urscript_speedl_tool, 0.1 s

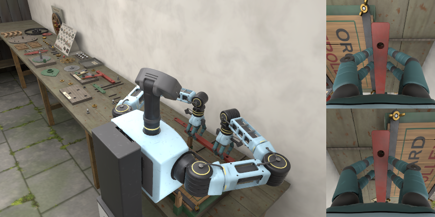R 320 823 912, 0 100 0, -77 0 -64, 23, tips 18 -19 131, 19 20 131, -19 20 131, -19 -19 130. L 203 822 1054, 0 100 0, 78 0 63, 24, tips 19 20 130, 19 -20 131, -19 -20 130, -19 20 130. Base. Camera 1797, 2 53 85, 100 -3 0

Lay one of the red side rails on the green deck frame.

speedl(in_tool([-0.009, -0.002, 0.033, 0.00, 0.00, 0.00]), a=5) # right
rq_move(235) # right
set_thumb([0.000, 0.000, 0.000]) # right
set_index([0.000, 0.000, 0.000]) # right
set_middle([0.000, 0.000, 0.000]) # right
set_ring([0.000, 0.000, 0.000]) # right
speedl(in_tool([-0.001, 0.001, 0.036, 0.00, 0.00, 0.00]), a=5) # left
rq_move(234) # left
set_thumb([0.000, 0.000, 0.000]) # left
set_index([0.000, 0.000, 0.000]) # left
set_middle([0.000, 0.000, 0.000]) # left
set_ring([0.000, 0.000, 0.000]) # left
set_base([0.000, 0.000, 0.00])
